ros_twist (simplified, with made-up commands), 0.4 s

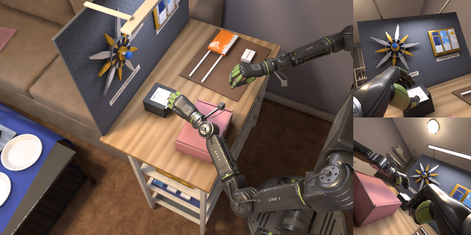R 501 -143 137, 51 46 -73, 54 49 69, 0, tips 13 43 121, 22 51 126, 3 50 125, -13 51 122, -28 53 109. L 671 20 129, 61 -49 -62, -73 -6 -68, 29, tips 15 -25 125, 21 -69 126, 4 -69 126, -12 -70 121, -27 -72 109. Base. Camera 212 681 1222, 32 -44 -84, -86 -51 -6

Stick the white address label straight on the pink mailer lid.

right_twist: {linear: {x: 0.000, y: -0.003, z: 0.001}, angular: {x: 0.01, y: 0.01, z: 0.02}}
right_gripper: {position: 0.000}
right_thumb: {thumb_x: 0.000, thumb_y: 0.000, thumb_z: 0.000}
right_index: {index_x: 0.000, index_y: 0.000, index_z: 0.000}
right_middle: {middle_x: 0.000, middle_y: -0.003, middle_z: 0.000}
right_ring: {ring_x: 0.000, ring_y: 0.000, ring_z: 0.000}
right_little: {little_x: 0.000, little_y: 0.000, little_z: 0.000}
left_twist: {linear: {x: 0.023, y: -0.007, z: -0.040}, angular: {x: 0.08, y: -0.15, z: 0.02}}
left_gripper: {position: 0.029}
left_thumb: {thumb_x: 0.000, thumb_y: 0.000, thumb_z: 0.000}
left_index: {index_x: 0.000, index_y: 0.000, index_z: 0.000}
left_middle: {middle_x: 0.000, middle_y: 0.000, middle_z: 0.000}
left_ring: {ring_x: 0.000, ring_y: 0.000, ring_z: 0.000}
left_little: {little_x: 0.000, little_y: 0.000, little_z: 0.000}
cmd_vel: {linear: {x: 0.000, y: 0.000}, angular: {z: 0.000}}
